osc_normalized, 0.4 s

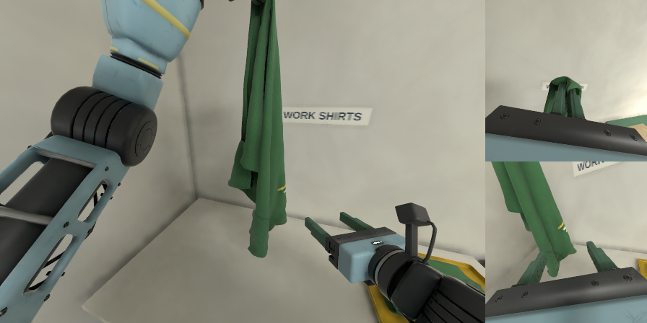R 432 -65 437, 87 46 -18, 47 -88 1, 77. L 566 134 911, 94 -34 -8, -34 -94 -1, 6. Base. Head 17 20. Camera 102 29 682, 90 28 -34, 30 -96 0

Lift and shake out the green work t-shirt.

[0.002, 0.003, 0.000, 0.003, -0.006, 0.004, -0.40, 0.000, 0.000, 0.000, 0.000, 0.000, 0.000, 0.87, 0.000, 0.000, 0.000, 0.000, 0.000]
